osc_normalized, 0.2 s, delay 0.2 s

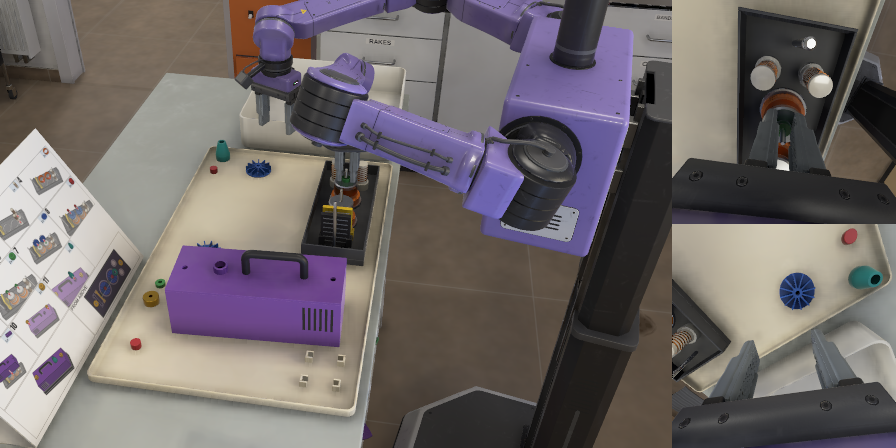R 607 -135 978, 0 0 -100, 98 -21 0, 59. L 422 -53 945, 0 0 -100, -99 -16 0, 17. Base. Camera 66 1076 1742, 25 -75 -62, -94 -33 2

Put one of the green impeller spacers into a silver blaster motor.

[0.000, 0.000, 0.000, 0.000, 0.000, 0.000, -0.26, -0.001, 0.000, 0.003, 0.000, 0.000, 0.000, 0.38, 0.000, 0.000, 0.000]
